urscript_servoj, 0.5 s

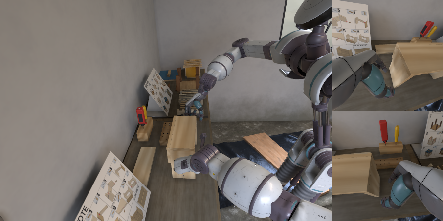R joints 82 70 -90 126 54 -55 101, 554 -205 976, -11 53 -84, 88 -35 -33, 38, tips 21 18 153, 21 98 155, 8 54 93. L joints 42 63 -43 117 69 -53 57, 577 203 969, -21 -59 -78, -97 1 25, 38, tips 21 -18 153, 22 -99 154, 8 -54 93. Torso joints 544. Base. Camera 536 945 1704, 14 -86 -49, -99 -11 -9
servoj([1.4250, 1.2182, -1.5671, 2.2047, 0.9429, -0.9560, 1.7545]) # right
rq_move(174) # right
set_thumb([0.021, 0.018, 0.153]) # right
set_index([0.021, 0.098, 0.155]) # right
set_middle([0.008, 0.054, 0.093]) # right
servoj([0.7270, 1.1051, -0.7497, 2.0458, 1.2107, -0.9181, 1.0024]) # left
rq_move(173) # left
set_thumb([0.021, -0.018, 0.153]) # left
set_index([0.022, -0.099, 0.154]) # left
set_middle([0.008, -0.054, 0.093]) # left
set_torso([0.544])
set_base([0.000, 0.000, 0.0000])

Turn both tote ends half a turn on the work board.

servoj([1.2151, 1.2692, -1.5173, 2.1853, 0.2341, -0.5849, 1.8907]) # right
servoj([0.5022, 1.0820, -0.6545, 2.0651, 0.7186, -0.4780, 1.0128]) # left
set_middle([0.009, -0.054, 0.093]) # left
set_base([0.000, 0.000, -0.0002])
